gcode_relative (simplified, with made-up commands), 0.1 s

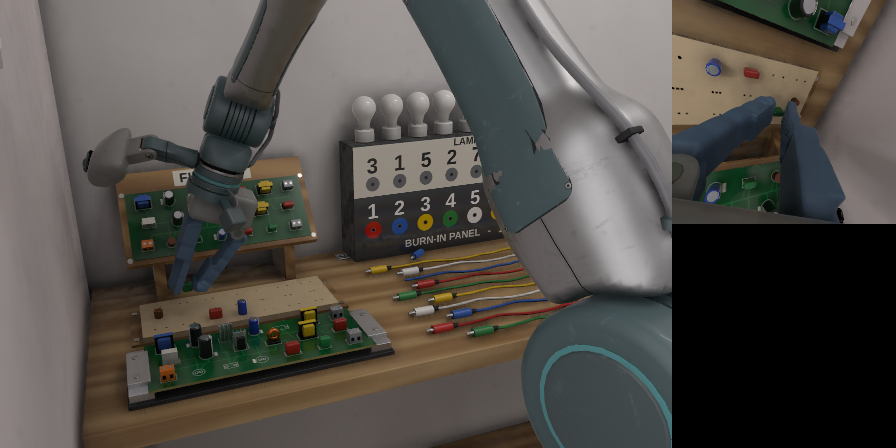R 650 33 60, 23 31 -92, 31 87 37, 13. Base. Camera -98 347 398, 75 -58 -32, -62 -78 -3

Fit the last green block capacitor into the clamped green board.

G91 G1 X-26.6 Y5.1 Z0.9 A0.1 B0.3 C0.4 S7.8
